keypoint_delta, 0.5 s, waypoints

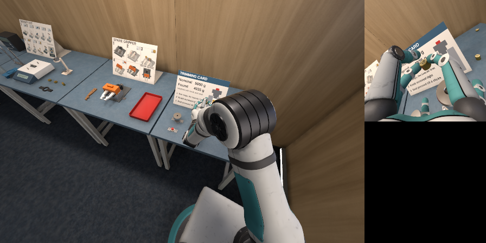R 132 602 575, 35 2 93, 0 100 -2, 155, tips 0 -28 147, 16 -4 149, 68 93 131, -67 91 133, -16 -4 148. Base. Camera 824, 0 80 60, 100 0 0

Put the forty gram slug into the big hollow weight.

R500548500500495500500504499t500500500i494500498m500500500r500500500l505501498
